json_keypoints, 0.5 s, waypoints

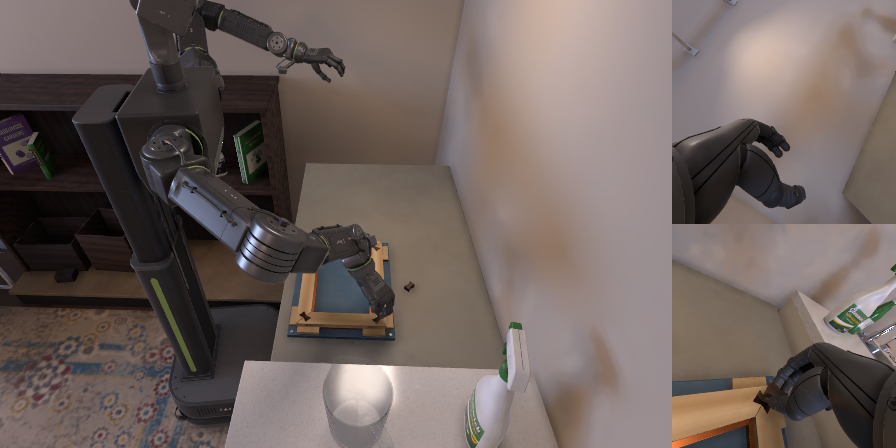R 526 -330 64, 1 -1 -100, 64 -77 1, 8, tips 13 27 104, 20 48 105, 5 48 105, -9 36 47, -18 35 43. L 485 367 379, 63 0 -78, -68 47 -56, 45, tips 12 -10 104, 20 -68 105, 5 -68 105, -9 -33 56, -18 -33 50. Base. Camera 363 -919 881, 7 74 -66, 99 -10 -1
{"right": {"points": [524.9, -329.0, 183.8, 517.4, -318.9, 63.6, 535.4, -340.7, 64.0], "thumb": [12.8, 27.3, 104.1], "index": [20.0, 48.4, 105.2], "middle": [5.4, 47.9, 104.9], "ring": [-8.6, 35.9, 46.8], "little": [-18.3, 34.9, 42.7]}, "left": {"points": [408.8, 367.7, 472.5, 462.3, 382.9, 361.3, 506.8, 352.1, 397.6], "thumb": [12.1, -10.4, 104.3], "index": [20.0, -67.8, 105.1], "middle": [4.9, -68.4, 105.3], "ring": [-8.7, -33.4, 55.9], "little": [-18.4, -32.7, 49.9]}, "base": [0.0, 0.0, 0.000]}

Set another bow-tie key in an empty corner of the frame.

{"right": {"points": [523.9, -332.3, 183.5, 519.1, -325.4, 63.3, 531.8, -340.8, 63.6], "thumb": [13.8, 38.1, 100.9], "index": [18.9, 43.2, 103.4], "middle": [4.8, 42.9, 102.7], "ring": [-8.9, 35.2, 47.4], "little": [-17.9, 34.9, 42.7]}, "left": {"points": [408.8, 367.9, 472.5, 462.2, 383.0, 361.3, 506.7, 352.2, 397.5], "thumb": [12.1, -10.6, 104.3], "index": [20.0, -67.5, 105.2], "middle": [4.9, -68.5, 105.3], "ring": [-8.7, -33.3, 56.0], "little": [-18.1, -32.7, 49.9]}, "base": [0.1, 0.1, -0.001]}
